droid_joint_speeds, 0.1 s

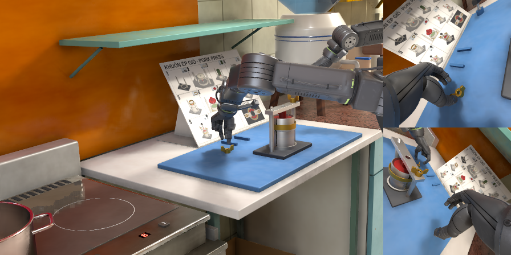R joints 131 62 -120 124 86 -56 39, 477 -195 186, 0 0 -100, 91 41 0, 56, tips 13 5 105, 20 74 105, 5 74 105, -8 34 55, -18 34 49. L joints 105 36 -120 87 90 -32 20, 626 125 65, 4 -2 -100, -83 56 -5, 33, tips 13 -17 105, 20 -62 105, 5 -62 105, -8 -33 56, -18 -33 50. Torso joints 704. Base. Camera -406 1464 533, 64 -73 -24, -76 -65 -5

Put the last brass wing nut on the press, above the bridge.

[0.00, 0.00, 0.00, 0.00, 0.01, 0.00, 0.00, 0.30, 0.000, 0.000, 0.000, 0.000, 0.000, 0.000, 0.000, 0.000, 0.000, 0.000, 0.000, 0.000, 0.000, 0.000, 0.000, -0.07, -0.06, -0.15, -0.06, 0.02, 0.19, -0.04, 0.62, 0.000, 0.000, 0.000, 0.000, 0.013, -0.003, 0.000, 0.009, 0.000, 0.000, 0.000, 0.000, 0.000, 0.000, 0.000, -0.002, 0.000, 0.000, 0.00]
